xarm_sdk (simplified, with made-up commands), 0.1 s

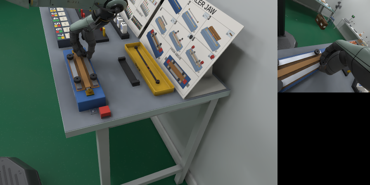R 606 24 875, 1 1 -100, -47 88 0, 19, tips 20 38 149, 31 76 151, 8 76 150, -13 48 80. Base. Camera 375 -690 1361, 42 60 -68, 86 -51 7
arm.set_servo_cartesian([605.5, 24.3, 874.9, 179.8, 0.5, -152.0])
arm.set_gripper_position(141)
arm.move_thumb(19.7, 37.6, 149.0)
arm.move_index(31.1, 75.7, 150.6)
arm.move_middle(8.4, 75.9, 149.9)
arm.move_ring(-13.3, 48.5, 79.6)
base.move(0.0, 0.0, 0.0)

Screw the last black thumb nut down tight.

arm.set_servo_cartesian([605.4, 24.3, 875.8, 179.8, 0.0, -144.5])
arm.set_gripper_position(105)
arm.move_thumb(19.7, 41.6, 147.0)
arm.move_index(30.1, 72.7, 148.6)
arm.move_middle(8.4, 75.9, 148.9)
arm.move_ring(-13.4, 48.4, 79.1)
